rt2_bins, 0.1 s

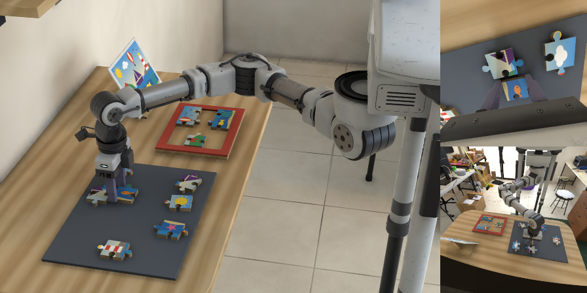R 798 -19 27, 1 0 -100, -7 -100 0, 48. Base. Camera 312 1278 1030, 15 -83 -54, -99 -17 -2

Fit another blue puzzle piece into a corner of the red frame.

0 128 128 131 128 128 128 166 128 128 128
